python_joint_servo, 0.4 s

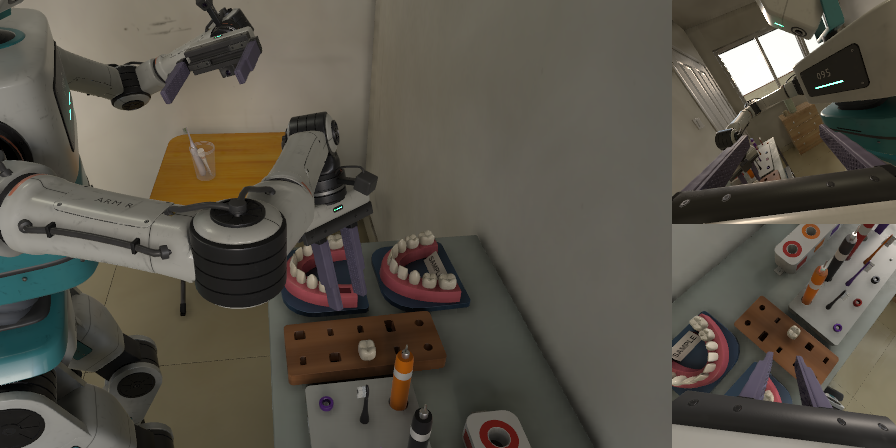R joints 90 42 -96 102 -105 97 132, 484 -267 93, 10 -31 -94, -95 -31 0, 40. L joints 44 37 -27 100 -41 87 -76, 355 66 330, -44 -90 -7, -84 44 -31, 128. Torso joints 345. Base. Camera 223 -821 690, 32 73 -60, 92 -38 2
right.servo_j([1.578, 0.737, -1.683, 1.789, -1.837, 1.692, 2.302])
right.gripper.move(0.040)
left.servo_j([0.771, 0.654, -0.463, 1.748, -0.721, 1.515, -1.333])
left.gripper.move(0.128)
torso.move(0.345)
base.move(0.000, 0.000, 0.000)

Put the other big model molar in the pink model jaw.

right.servo_j([1.566, 0.768, -1.678, 1.613, -1.773, 1.745, 2.523])
left.servo_j([0.774, 0.654, -0.463, 1.749, -0.720, 1.515, -1.330])
torso.move(0.344)
